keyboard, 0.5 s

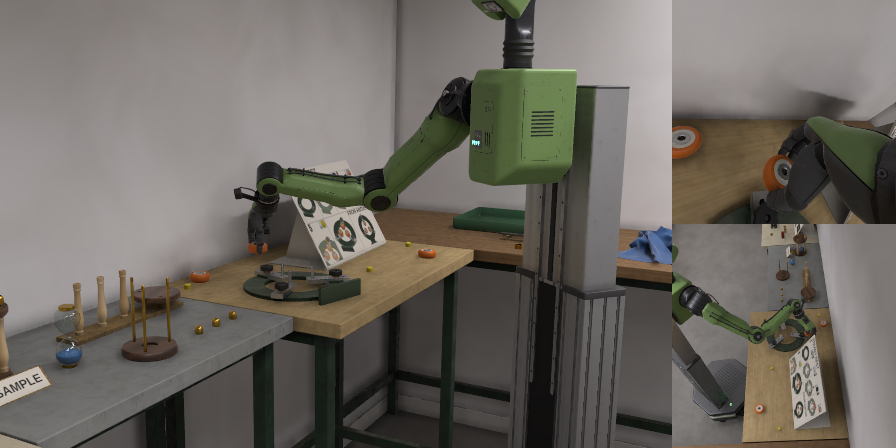R -209 451 2091, -1 100 1, -26 -1 96, 47, tips 15 13 125, 24 75 125, 6 75 125, -10 42 56. Base. Camera 537, 0 18 98, 100 -1 0

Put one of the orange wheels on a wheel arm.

> d68 r10 s90 q16 x14
